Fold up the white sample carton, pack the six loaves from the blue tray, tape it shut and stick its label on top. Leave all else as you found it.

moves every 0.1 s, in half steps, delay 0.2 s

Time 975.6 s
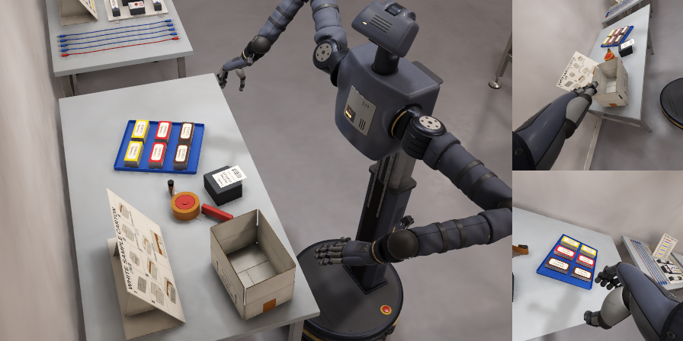C544 R481829701497599490404500527057t515511625i521583626m504583625r488584622l472586609e557724724 L570812476500600500586500449028t555396574i526359600m504347602r483356598l460378585e665761481

B502500495
B506500487
B510500476
R498502501 B513500467
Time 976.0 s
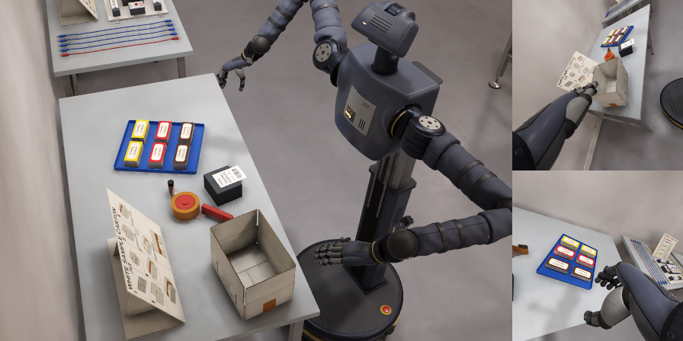C544 R482829702497599490404500527057t515511625i521583626m504583625r488584622l472586609e557724724 L569811476500600500586500448029t555396574i526359600m504347602r483356598l460378585e664761481

L494500500 B516499458
L496500501 B520499450
R501500502 B523499443
L498500501 B526499437
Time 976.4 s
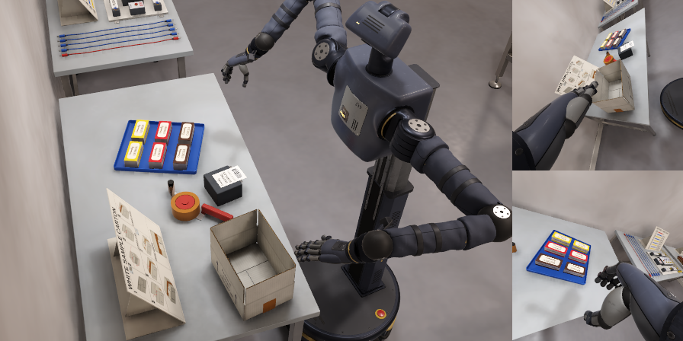C544 R486829710496599490407500536057t515511625i521583626m504583625r488584622l472586609e564724726 L553812477500600500581500441029t555396574i526359600m504347602r483356598l460378585e647761474

B528498430
L496500501 B530498425
R499502503 B532498422
B533497420
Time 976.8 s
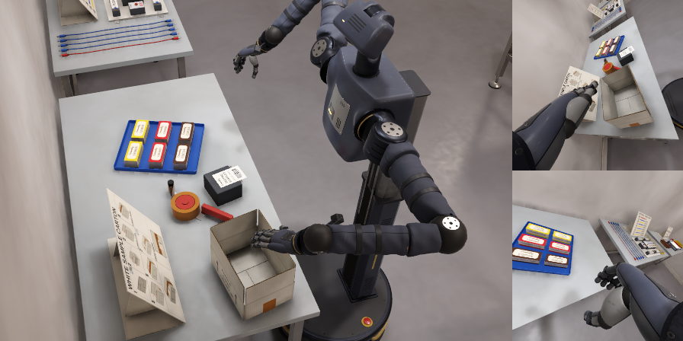C544 R495829725495599491413500550057t515511625i521583626m504583625r488584622l472586609e576724728 L524811484500600500571500429029t555396574i526359600m504347602r483356598l460378585e612761465

B533497417
R501500502 B534497417
B534497419
B533497419
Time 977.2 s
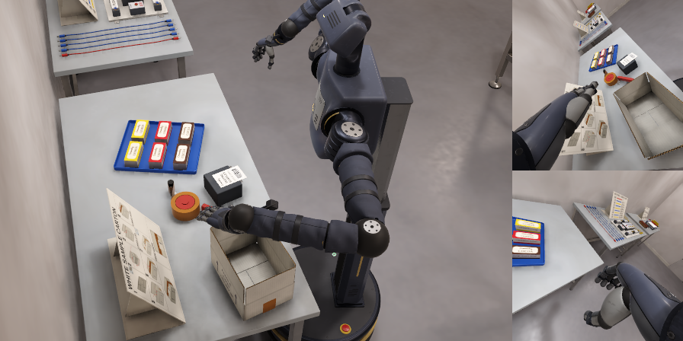C544 R515829745493599493430500571057t515511625i521583626m504583625r488584622l472586609e593724728 L479812506500600500549500413029t555396574i526359600m504347602r483356598l460378585e564761463

B532497422
B531497426
B529498431
B526498436
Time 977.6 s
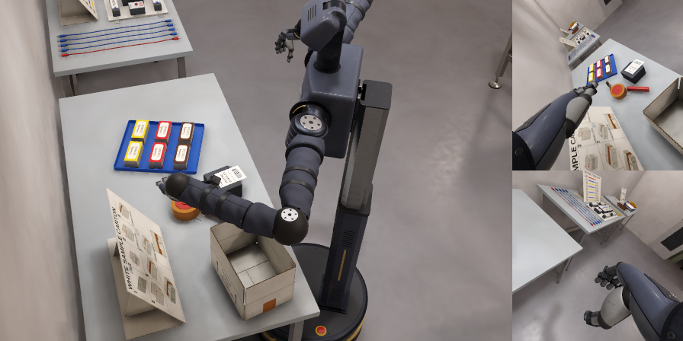C544 R538829759491599495449500586057t515511625i521583626m504583625r488584622l472586609e608724723 L445812535500600500527500404029t555396574i526359600m504347602r483356598l460378585e517761473

B524498442
B521498448
B518499457
R499500498 L501500497 B514499466
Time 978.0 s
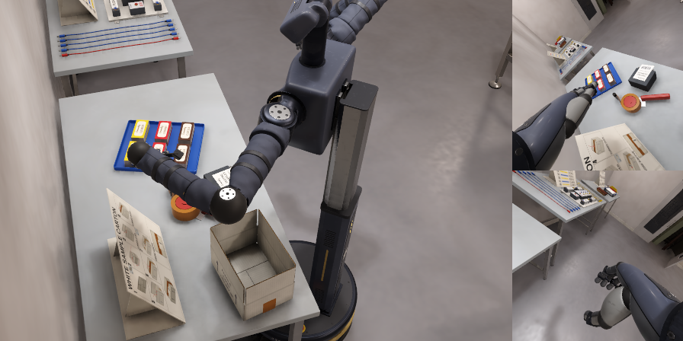C544 R558829766490599496467500594057t515511625i521583626m504583625r488584622l472586609e620724716 L423812564500600499507499400029t555396574i526359600m504347602r483356598l460378585e482761489

B510499474
R499498498 L502500495502500499500 B507499482
B503499491
R500500500 B501499500
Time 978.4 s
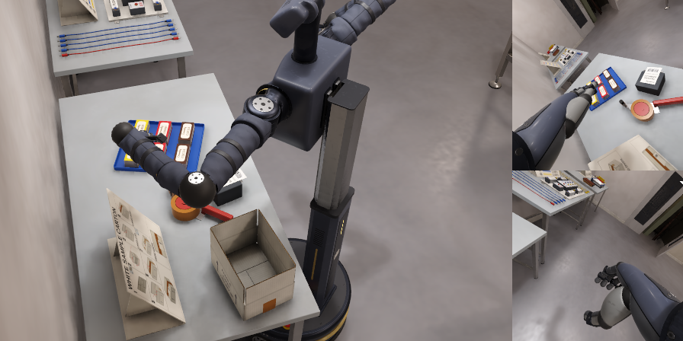C544 R568830768490599497477500597057t515511625i521583626m504583625r488584622l472586609e626724712 L413812582500600499497499400029t555396574i526358600m504347602r483356598l460378585e464761501

B500499508
B500499517
B499499526
R497498499 L499500498 B500499534
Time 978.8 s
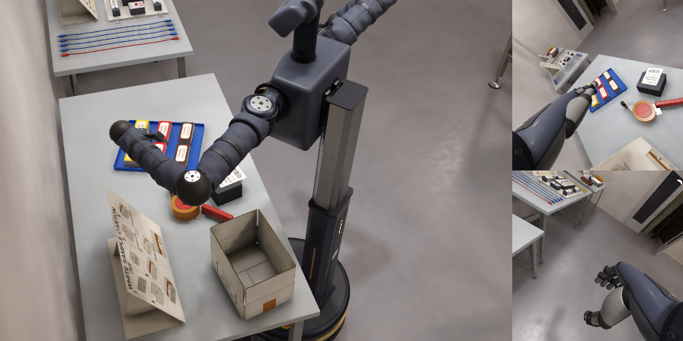C544 R569829768490599498478500597057t515511625i521583626m504583625r488584622l472586609e625724712 L413812582500600500496500400029t555396574i526358599m504347602r483356598l460378585e463761502

R497498499 B500499542
R497500499 L501500497 B500499550
L501500497i501498497 B500499556
B500499561
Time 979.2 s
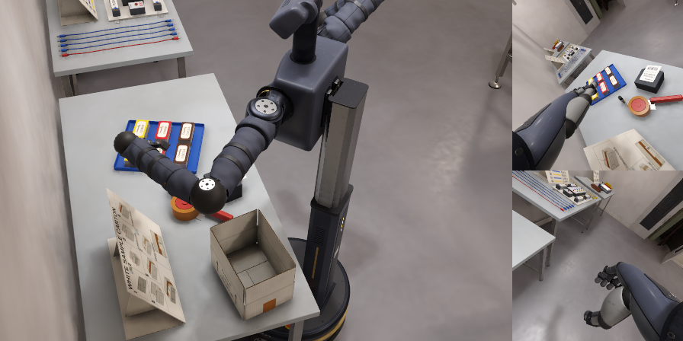C544 R553829769490599497468500595057t515511625i521583626m504583625r488584622l472586609e615724719 L416812569500600500506500400029t555396574i526358599m504347602r483356598l460378585e474761494

B500499567
B500499572
R499498498 L499500498500498500500 B501499576
B501499579
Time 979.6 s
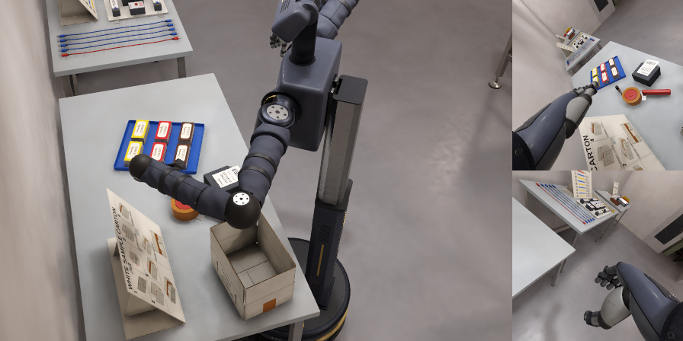C544 R525829767491599495452500588057t515511625i521583626m504583625r488584622l472586609e595725729 L427812546500600500523500403028t555396574i527359600m504347602r483356598l460378585e497761482

R498500501 B501499582
L502500499 B501499584
R500500500 B501499585
B501499585
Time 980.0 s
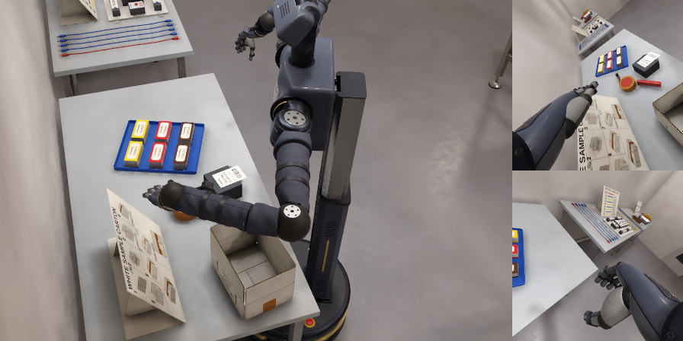C544 R489829757492599493433500574057t515511625i521583626m504583625r488584622l472586609e566725736 L445812519500600500546500411028t555396574i527359600m504347602r483356598l460378585e529761473

B501499584
B501499583
B501499580
B501499577
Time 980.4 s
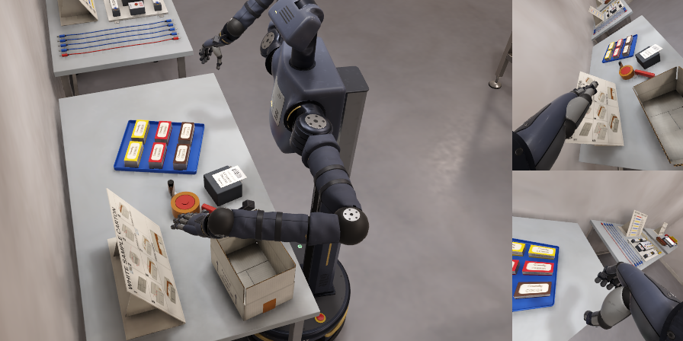C544 R455829737494599491417500555057t515511625i521583626m504583625r488584622l472586609e534725737 L472812495500600500567500425028t555396574i527359600m504347602r483356598l460378585e564761473

B501499573
B501499568
R501500502 B501499562
R501500502 L498500501 B501499556
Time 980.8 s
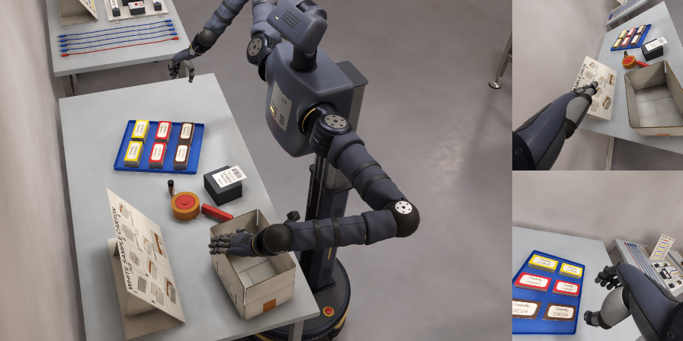C544 R429829712496599490406500535057t515511625i521583626m504583625r488584622l472586609e506725730 L500812481500600500582500443028t555396574i527359600m504347602r483356598l460378585e596761479

B501499550
R501500502 B501499543
B501499536
B500499528
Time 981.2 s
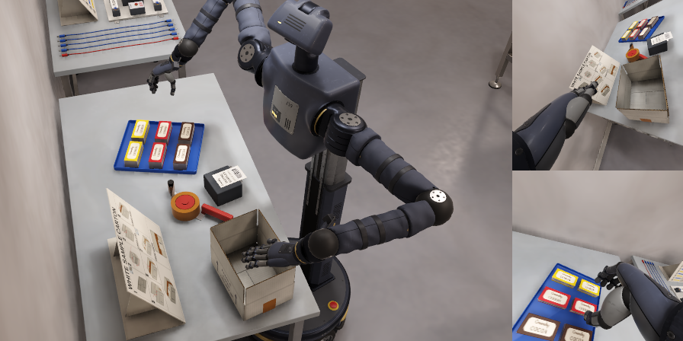C544 R414829690498599490402500518057t515511625i521583626m504583625r488584622l472586609e487725721 L523812474500600500591500458028t555396574i527359600m504347602r483356598l460378585e617761489

R501500502 L498498501 B500498520
B500498511
R501500504 L496500501500502500500
hold
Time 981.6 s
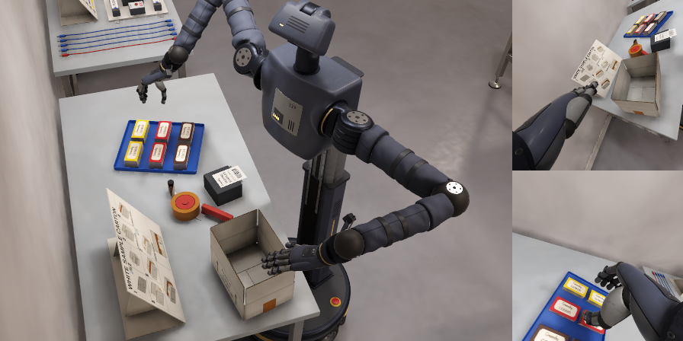C544 R407829678499599490400500509057t515511625i521583626m504583625r488584622l472586609e478725715 L536812472500600500594500466028t555396574i527359600m504347602r483356598l460378585e628761495

L498500501
hold
hold
hold
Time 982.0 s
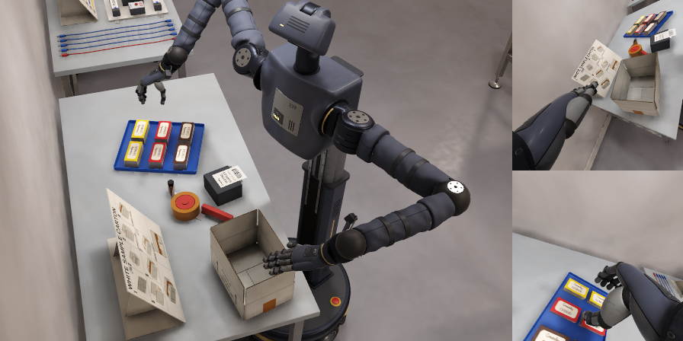C544 R407829677499599489400500509057t515511625i521583626m504583625r488584622l472586609e477724714 L536812472500600500594500466028t555396574i527359600m504347602r483356598l460378585e628761495

R500502500 L500502500 B500500500
R500514500e500514500 L500514500e500514500
R500532500e500532500 L500532500e500532500
R500542500e500542500 L500542500e500542500
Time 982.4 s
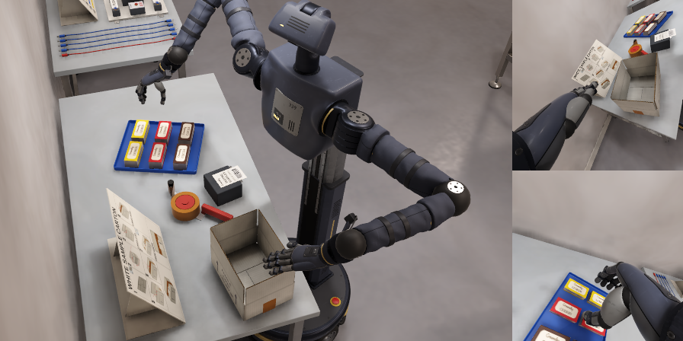C544 R407829677499599489400500509057t515511625i521583626m504583625r488584622l472586609e477725714 L536812472500600500594500466028t555396574i527359600m504347602r483356598l460378585e628761495

R500540500e500542500 L500540500e500542500
R500532500e501532497 L500532500e500536500
R500516500 L500516500e500520500
hold
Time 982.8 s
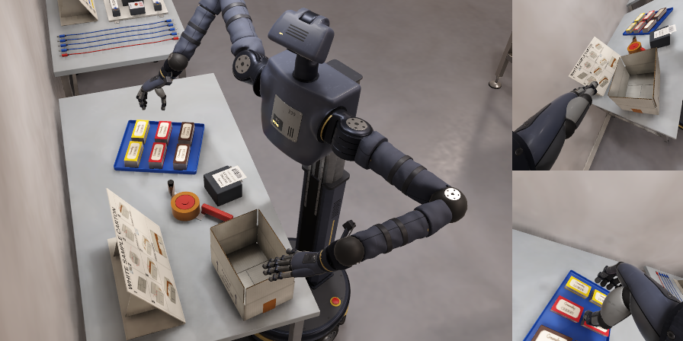C544 R407837677499599489400500509057t515511625i521583626m504583625r488584622l472586609e477732714 L536820472500600500594500466029t555396574i527359600m504347602r483356598l460378585e628769495

hold
hold
hold
R500514500
